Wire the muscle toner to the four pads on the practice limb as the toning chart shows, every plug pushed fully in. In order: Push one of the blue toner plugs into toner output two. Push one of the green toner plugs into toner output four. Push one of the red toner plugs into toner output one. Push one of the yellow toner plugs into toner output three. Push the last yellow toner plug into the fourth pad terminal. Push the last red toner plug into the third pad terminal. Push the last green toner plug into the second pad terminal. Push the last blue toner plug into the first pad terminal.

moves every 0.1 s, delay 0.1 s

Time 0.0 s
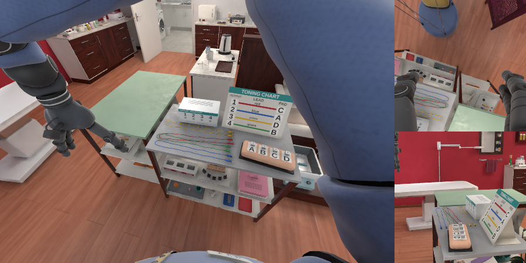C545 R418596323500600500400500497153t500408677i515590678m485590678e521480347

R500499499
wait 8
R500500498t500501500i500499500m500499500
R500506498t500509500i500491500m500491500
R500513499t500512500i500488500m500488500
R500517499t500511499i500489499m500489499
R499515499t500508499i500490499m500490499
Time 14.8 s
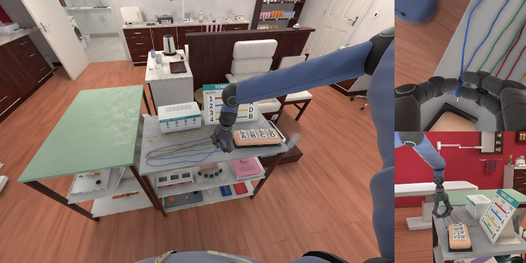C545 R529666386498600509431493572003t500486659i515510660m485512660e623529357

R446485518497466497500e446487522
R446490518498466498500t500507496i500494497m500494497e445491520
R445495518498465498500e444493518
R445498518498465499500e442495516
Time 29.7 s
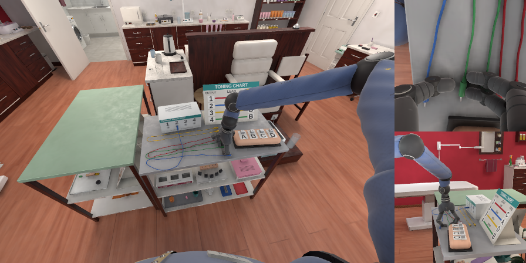C545 R540685394498599510480490597018t500480658i515520660m485520660e632548354

R498500502
R498500503m500495500
R498500504t500503500i500494500m500495500
Rt500503500i500494500m500495500
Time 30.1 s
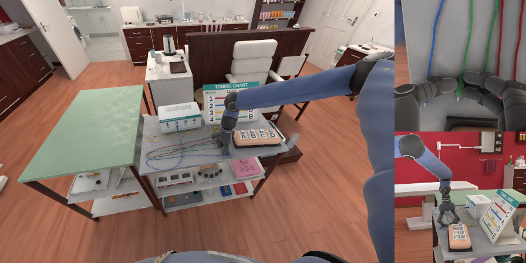C545 R540685396498599510480490597007t500484659i515514661m485514660e631548355

Rt500503500i500494500m500495500
Rt500500499i500499499m500499500
Rt500503498i500496498m500497499
Rt500504498
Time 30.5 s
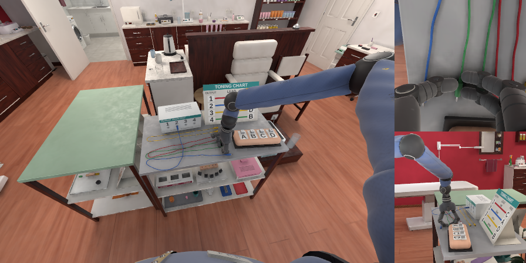C545 R540685396498599511480489597004t500484659i515511661m485511660e631548355

Ri500496498
R500495499
R497488500500499500500
R485478505500498500500m500497498e488487506
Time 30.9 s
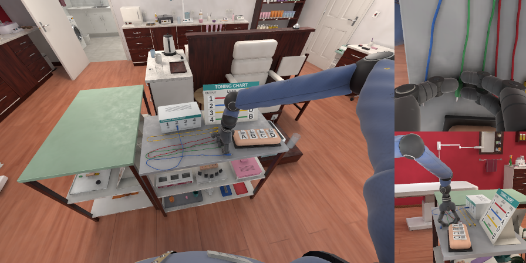C545 R539683396498599511480489597003t500485659i515510660m485512660e632547354

R473472510500494499500t500504498i500496498m500496498
R469477512499479497500
R471486511498463496500t500505497e470484514
R474491510497456496500t500506497i500495498m500495498e467484514
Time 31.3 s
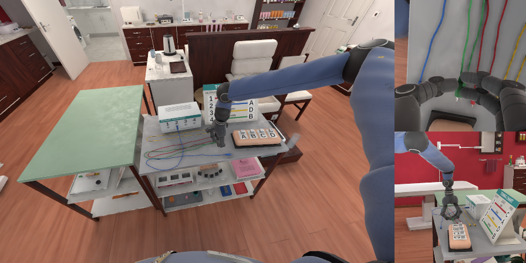C545 R530674400498600510459491591003t500485659i515510660m485511660e624541359

R475490510498455496500e469484512
R476490510498454497500i500494497m500494497e468485511
R475491510498454498500t500507496e468485510
R474491510498454498500t500508496m500493497e465486510
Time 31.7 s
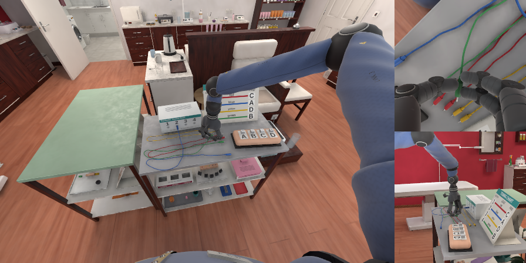C545 R518671405499600504407497536002t500485659i515509660m485511660e606531364

R474491510498455498500t500508495i500493496e464486509
R473491512497456499500t500509495m500493496e463486508
R472495513497460500500e461490508
R476505515499476500500t500510494i500492495m500492495
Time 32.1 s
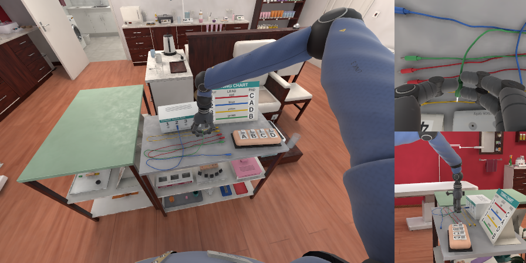C545 R507668410500600499404499473002t500486659i515509660m485511660e590524368

R481514516500492500500
R490512510
R497504503501500500500
R500499499
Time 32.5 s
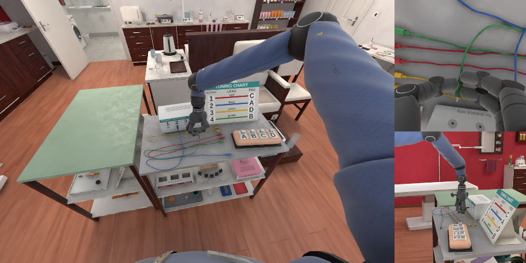C545 R502673414500600499406499465002t500486659i515509660m485511660e583527369

hold
hold
hold
R497499504
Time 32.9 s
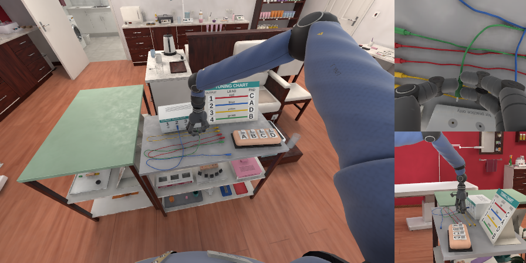C545 R502672415500600499406499465002t500486659i515509660m485511660e583528370

R496499509500501500500
R495499513500502499500
R495499515500502499500
R495498515
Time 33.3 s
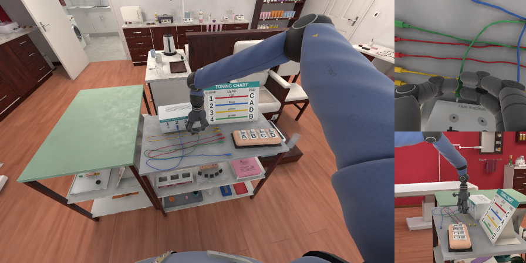C545 R500673420500600499405500467002t500486659i515509660m485511660e579529371

R495498513501501500500
R496498511
R497499509
R497499508
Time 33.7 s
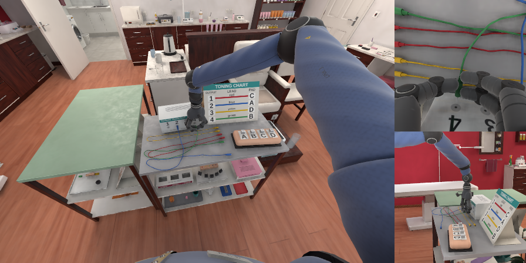C545 R499672425500600499405500468002t500486659i515509660m485511660e577530371

R497499507
R497499506
R498499504e492501501
R498498503e493501501
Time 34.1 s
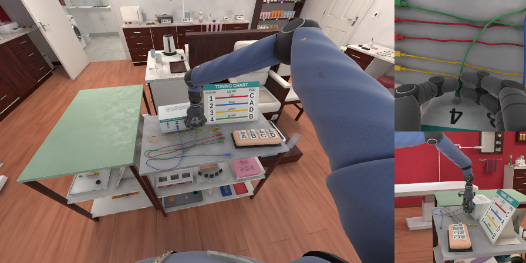C545 R498673428500600499405500468002t500486659i515509660m485511660e574531371

hold
R499498501
hold
hold
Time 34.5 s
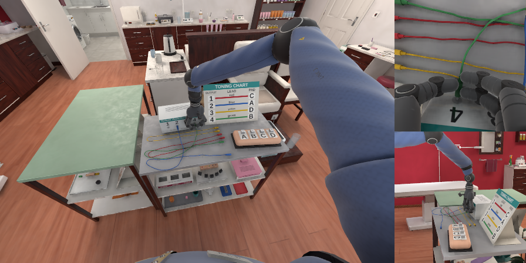C545 R498673429500600499405500468002t500486659i515509660m485511660e573531372

R498498502t500512493i500490495m500490495
R498498504t500514491i500488493m500488493
R497498505t500515491
R497499506
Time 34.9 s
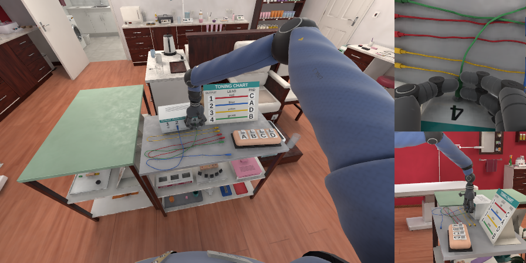C545 R498673430500600499405500468002t500486659i515509660m485511660e573531372

R497498507
R497498508
R497498507
hold
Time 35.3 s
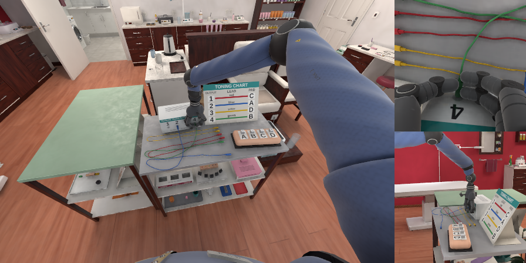C545 R497673432500600499405500468002t500486659i515509661m485511660e571532372

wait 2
R497498501
R498498498
R498498497
R498498497
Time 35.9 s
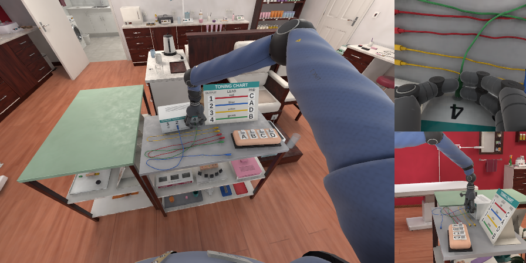C545 R497673432500600500405500468002t500486659i515509660m485511660e572532372

R498498497
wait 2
R499498497
R499498499
R497498505
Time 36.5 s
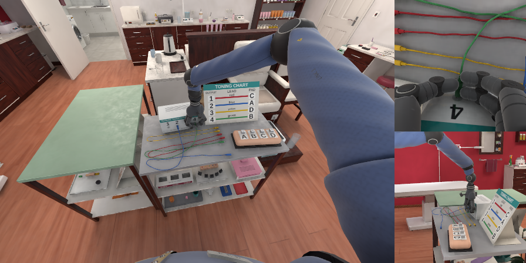C545 R498673431500600499405500468002t500486659i515509660m485511660e573531371

R495498511
R496497509
R497497504
hold
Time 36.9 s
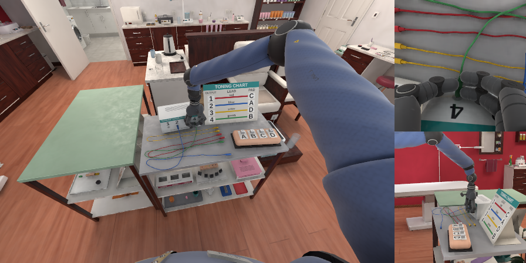C545 R497673433500600499405500468002t500486659i515509661m485511660e571532373

R497498502
hold
hold
R498498500
R498498498
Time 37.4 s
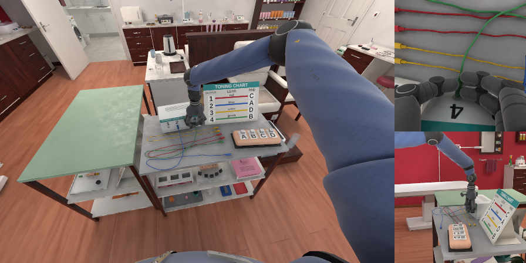C545 R497673433500600499405500468002t500486659i515509661m485511660e571532372

R498498497
R498498496
hold
R498498497
